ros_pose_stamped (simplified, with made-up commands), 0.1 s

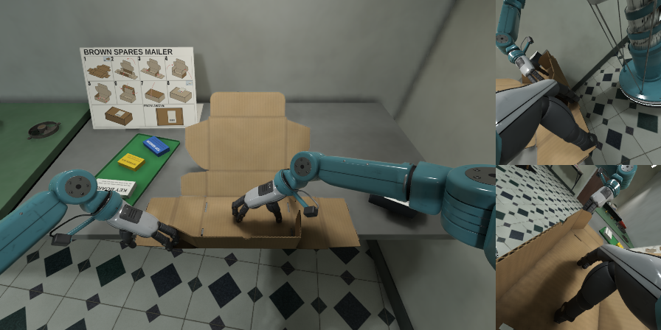R 507 -28 815, 1 3 -100, 5 100 3, 96, tips 15 -11 123, 21 99 126, 5 102 125. L 426 241 825, 0 5 -100, 2 100 5, 80, tips 15 -5 125, 20 -96 125, 5 -103 124. Base. Head 0 45. Camera 143 0 1379, 71 0 -70, 0 -100 0
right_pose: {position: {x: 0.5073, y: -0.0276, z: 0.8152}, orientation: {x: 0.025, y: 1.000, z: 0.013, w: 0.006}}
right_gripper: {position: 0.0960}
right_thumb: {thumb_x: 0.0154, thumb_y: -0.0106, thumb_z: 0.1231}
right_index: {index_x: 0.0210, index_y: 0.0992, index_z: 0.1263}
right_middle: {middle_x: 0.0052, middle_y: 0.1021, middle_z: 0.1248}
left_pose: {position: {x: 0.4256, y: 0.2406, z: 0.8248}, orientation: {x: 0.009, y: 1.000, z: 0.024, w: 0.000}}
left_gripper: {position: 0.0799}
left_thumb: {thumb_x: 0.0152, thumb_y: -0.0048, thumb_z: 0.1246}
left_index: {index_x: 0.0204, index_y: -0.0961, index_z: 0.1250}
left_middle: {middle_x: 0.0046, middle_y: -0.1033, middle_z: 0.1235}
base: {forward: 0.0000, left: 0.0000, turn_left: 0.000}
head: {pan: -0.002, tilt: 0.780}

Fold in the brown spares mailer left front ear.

right_pose: {position: {x: 0.5067, y: -0.0304, z: 0.8026}, orientation: {x: 0.027, y: 1.000, z: -0.002, w: 0.001}}
right_gripper: {position: 0.0748}
right_thumb: {thumb_x: 0.0154, thumb_y: 0.0085, thumb_z: 0.1258}
right_index: {index_x: 0.0210, index_y: 0.0901, index_z: 0.1278}
right_middle: {middle_x: 0.0039, middle_y: 0.0965, middle_z: 0.1263}
left_pose: {position: {x: 0.4610, y: 0.2171, z: 0.8361}, orientation: {x: 0.005, y: 1.000, z: 0.024, w: -0.015}}
left_gripper: {position: 0.0960}
left_thumb: {thumb_x: 0.0152, thumb_y: 0.0175, thumb_z: 0.1201}
left_index: {index_x: 0.0210, index_y: -0.1107, index_z: 0.1212}
left_middle: {middle_x: 0.0036, middle_y: -0.1135, middle_z: 0.1225}
base: {forward: 0.0000, left: -0.0001, turn_left: 0.000}
head: {pan: 0.000, tilt: 0.780}
